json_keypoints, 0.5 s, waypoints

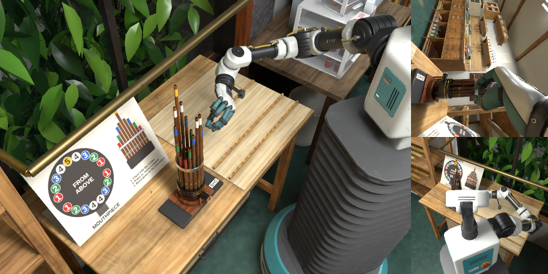R 483 -238 209, 78 43 -45, -26 88 39, 12, tips 15 33 124, 23 60 125, 6 60 125, -10 40 66, -21 39 59. Base. Camera 756 556 1136, -20 -62 -76, -95 30 0
{"arm": {"points": [389.1, -289.6, 262.7, 487.4, -252.1, 202.7, 479.1, -223.9, 215.3], "thumb": [15.3, 33.3, 123.9], "index": [23.5, 60.2, 125.3], "middle": [6.1, 60.3, 125.2], "ring": [-9.6, 40.3, 65.8], "little": [-21.4, 39.1, 59.2]}, "base": [0.0, 0.0, 0.000]}

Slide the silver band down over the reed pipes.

{"arm": {"points": [421.0, -239.6, 286.2, 533.7, -195.4, 284.3, 518.0, -167.1, 284.9], "thumb": [15.3, 33.1, 123.9], "index": [24.0, 60.8, 124.8], "middle": [5.9, 60.7, 125.1], "ring": [-9.6, 40.5, 65.8], "little": [-21.0, 39.3, 58.4]}, "base": [-0.1, -0.1, -0.001]}
